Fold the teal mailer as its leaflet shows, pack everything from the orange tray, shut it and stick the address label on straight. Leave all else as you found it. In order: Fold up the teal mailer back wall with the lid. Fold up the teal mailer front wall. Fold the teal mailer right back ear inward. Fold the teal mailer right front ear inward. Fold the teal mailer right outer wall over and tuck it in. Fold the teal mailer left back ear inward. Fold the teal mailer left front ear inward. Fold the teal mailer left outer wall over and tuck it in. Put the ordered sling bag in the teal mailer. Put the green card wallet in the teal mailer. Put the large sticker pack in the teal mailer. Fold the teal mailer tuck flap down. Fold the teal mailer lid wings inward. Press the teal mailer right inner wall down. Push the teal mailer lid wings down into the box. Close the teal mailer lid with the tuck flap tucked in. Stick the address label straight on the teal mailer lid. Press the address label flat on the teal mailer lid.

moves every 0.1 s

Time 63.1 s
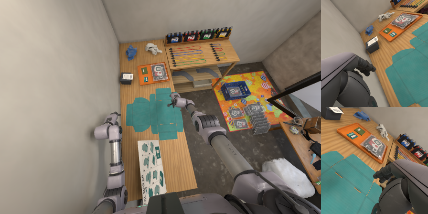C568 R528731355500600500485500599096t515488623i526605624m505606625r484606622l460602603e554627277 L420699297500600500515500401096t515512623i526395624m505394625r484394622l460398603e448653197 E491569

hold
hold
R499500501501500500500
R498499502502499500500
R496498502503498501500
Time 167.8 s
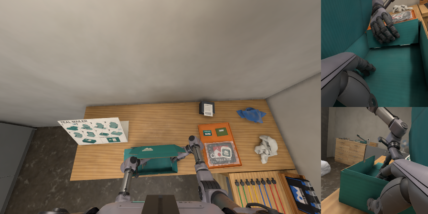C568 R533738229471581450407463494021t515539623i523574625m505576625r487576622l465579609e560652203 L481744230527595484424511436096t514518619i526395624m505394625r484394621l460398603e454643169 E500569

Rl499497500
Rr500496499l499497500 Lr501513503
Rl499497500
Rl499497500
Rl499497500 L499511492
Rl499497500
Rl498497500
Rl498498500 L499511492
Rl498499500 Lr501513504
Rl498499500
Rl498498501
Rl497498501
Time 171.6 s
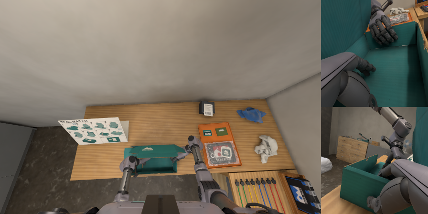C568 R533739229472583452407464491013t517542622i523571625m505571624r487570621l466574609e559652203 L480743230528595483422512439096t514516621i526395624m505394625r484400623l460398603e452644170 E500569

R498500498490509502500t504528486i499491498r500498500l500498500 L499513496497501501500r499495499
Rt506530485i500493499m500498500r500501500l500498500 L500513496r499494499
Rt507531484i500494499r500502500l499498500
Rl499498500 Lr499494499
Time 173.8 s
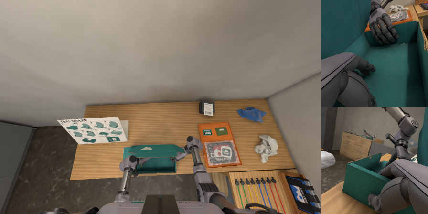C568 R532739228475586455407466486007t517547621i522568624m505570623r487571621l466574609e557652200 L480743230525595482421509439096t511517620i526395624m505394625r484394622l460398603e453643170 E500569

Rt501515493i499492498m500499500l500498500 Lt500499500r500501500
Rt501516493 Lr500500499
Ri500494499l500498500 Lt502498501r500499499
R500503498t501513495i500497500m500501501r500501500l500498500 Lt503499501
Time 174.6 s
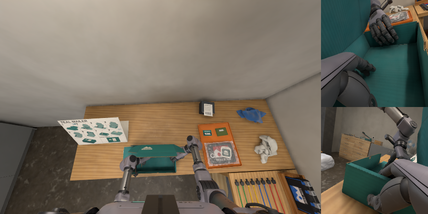C568 R532740229474585455408465486009t519546622i522569624m505572624r487569621l466574609e558652203 L480743230526595482421510439096t513517620i526395624m505394625r484394622l460398603e453644171 E500569

R500515496t498504498
R499517495t497503499 L500501498
R500517495
R501516494i500501500
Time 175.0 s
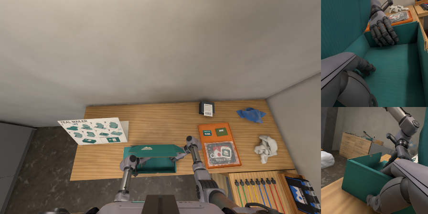C568 R532742229474586457408464485012t519544622i522569624m505572624r487569621l466574609e557652203 L480744231526595482421510439096t515518620i526395624m505394625r484394622l460398603e453644171 E500569

R499500498500500500500 L499500499500500500500t502499501
hold
Rt499503499i500499500
R499502500l500499500 L501500503t500499500
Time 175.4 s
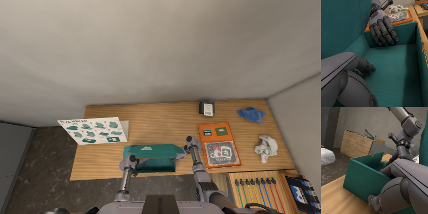C568 R532741230475588460408465482011t517545622i523571625m505572624r487569621l466573609e557652201 L480743231525595482421509439096t516517620i526395624m505394625r484393621l460398603e453644170 E500569

Rt500503499i500498499
Ri500498500 L500500498t499498500
R500502497i500499500 L500493499501499499500
L500486498503498497500
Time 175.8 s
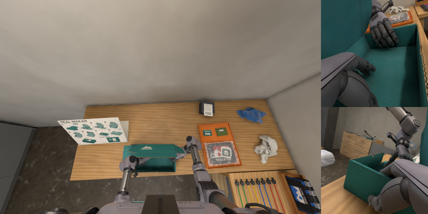C568 R531741230474587459408465483011t516545622i523570625m505572624r487569621l467573609e557652202 L480741230527595483422511439096t515516620i526395624m505394625r484393621l460398603e453643169 E500569

L500484497506496494500t500497503
L500485496509493491500t500497503
R506502497t501503499 L501485494511492489500
R512502497497500500500 L501485494512492488500
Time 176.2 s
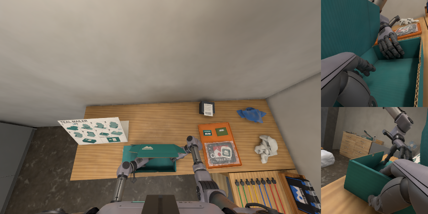C568 R533741230474587458408465483011t516546622i523571625m505572624r487569621l467573609e558652202 L481734229540592499431530434096t515512623i526395624m505394625r484393621l460398603e447639162 E500569

R517502498 L502485495513492487500
R519502498498499500500i500498500 L502484495513492487500
R517505497l499499500 L503483495513492487500
R513509497r500499500l499499500 L503481495513493487500
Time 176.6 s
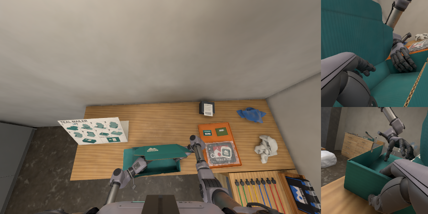C568 R538742230474587458408464482010t517547622i523571625m505572624r487569621l467573609e562652205 L482727228554582519445551435096t515513623i526395624m505394625r484393621l460398603e438636157 E500569

R508508496t501501500i500497499l499499500 L503480497513494487500
Rt499501500i500498500 L505479498513495486500
R505506495 L505477505512497487500
Rr500501500 L503475513510498490500
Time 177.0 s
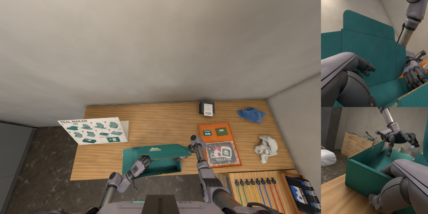C568 R540743231473587459409464481010t516548621i523573625m505572624r487568621l467572609e563652205 L484715229566564539462573444096t515513623i526395624m505394625r484393621l460398603e434635157 E500569

Ri500496499r500500499 L502476525504499495500
Rt500501500r500499500 L501479535499500499500
Rr500499500 L499485542496500502500
Rm500499500r500499500l500499501 L498491546496500503500
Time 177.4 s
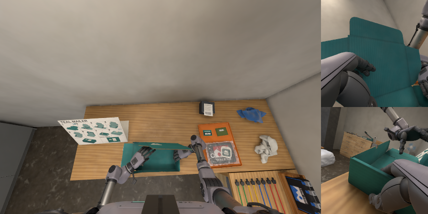C568 R539743231472587460409463483014t516549621i523580626m505576625r487571622l467572609e563652206 L483708244566565538462572442096t515513623i526395624m505394625r484393621l462404606e433636159 E500569

Rm500497500r500498500 L499497542496500503500l499494497
Rr500498500l500499500 L500501534497499502500l499493497
L500501521498499501500l498492496
Rr500498500 Ll498492496
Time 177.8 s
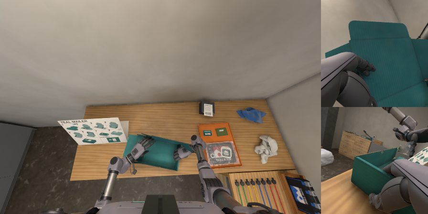C568 R539743232472588461408464484013t516549621i524580626m505574625r487570622l467571609e563652205 L483708255564568535461569439096t515513623i526395624m505394625r484396622l461401605e435640165 E500569

L501499494501500500500r500496499l498493496
L502497483502500499500l498493496
Rr500501500 L502499469503500498500r500496499
Rr500501500 L503502461504500497500r500499500
